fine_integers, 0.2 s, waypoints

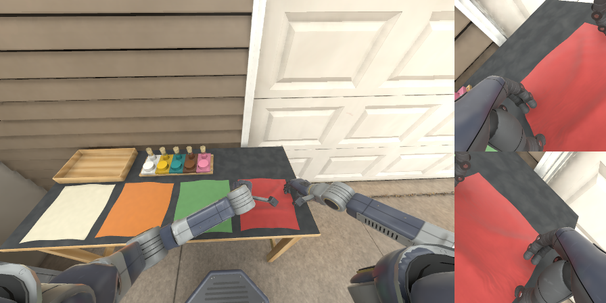R 428 -302 44, -1 3 -100, 98 21 0, 40, tips 15 19 125, 24 74 125, 7 74 125, -10 40 66, -21 39 59. L 430 -98 45, -1 -3 -100, -98 21 0, 40, tips 15 -19 124, 24 -74 126, 6 -74 125, -10 -40 66, -21 -39 59. Base. Camera 113 -5 672, 70 -3 -72, -4 -100 0
42841,-30192,4394,-19614,-24243,-299,4020,1480,1894,12476,2383,7393,12522,652,7434,12545,-970,4027,6586,-2124,3880,5947,42991,-9803,4466,19620,-24228,332,4014,1503,-1902,12395,2352,-7428,12557,627,-7404,12544,-984,-4050,6585,-2135,-3916,5944,0,0,0

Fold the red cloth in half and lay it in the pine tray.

42848,-30187,4365,-19613,-24243,-302,3996,1478,1906,12476,2332,7467,12505,587,7413,12548,-976,4025,6547,-2159,3864,5949,43006,-9802,4428,19620,-24225,344,4441,1503,-1152,12545,2202,-8428,12707,577,-6354,11794,-986,-4054,6602,-2058,-3926,5903,-3,-7,-2
